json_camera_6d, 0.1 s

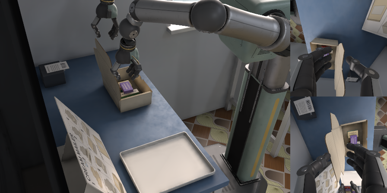R -179 -281 1461, -12 80 59, 94 -10 33, 40, tips 0 -30 144, 23 28 147, 0 28 147, -23 28 147. L -83 -89 1331, -12 66 74, -88 28 -38, 36, tips 0 28 145, 23 -26 147, 0 -26 147, -23 -25 147. Base. Camera 1820, 1 -78 -62
{"right": {"position": [-0.179, -0.281, 1.461], "rotation": [-0.320, -0.591, 0.740, 0.939, -0.095, 0.330], "gripper": 0.040, "thumb": [0.000, -0.030, 0.144], "index": [0.023, 0.028, 0.147], "middle": [0.000, 0.028, 0.147], "ring": [-0.023, 0.028, 0.147]}, "left": {"position": [-0.083, -0.089, 1.331], "rotation": [0.458, 0.699, -0.549, -0.881, 0.275, -0.385], "gripper": 0.036, "thumb": [0.000, 0.028, 0.145], "index": [0.023, -0.026, 0.147], "middle": [0.000, -0.026, 0.147], "ring": [-0.023, -0.025, 0.147]}, "base": [0.000, 0.000, 0.000]}

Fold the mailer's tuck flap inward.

{"right": {"position": [-0.206, -0.267, 1.431], "rotation": [-0.421, -0.570, 0.705, 0.895, -0.137, 0.424], "gripper": 0.038, "thumb": [0.000, -0.030, 0.145], "index": [0.023, 0.027, 0.147], "middle": [0.000, 0.028, 0.147], "ring": [-0.023, 0.028, 0.147]}, "left": {"position": [-0.116, -0.082, 1.345], "rotation": [0.432, 0.730, -0.530, -0.891, 0.255, -0.376], "gripper": 0.036, "thumb": [0.000, 0.028, 0.145], "index": [0.023, -0.025, 0.147], "middle": [0.000, -0.025, 0.147], "ring": [-0.023, -0.025, 0.147]}, "base": [0.000, 0.000, 0.000]}
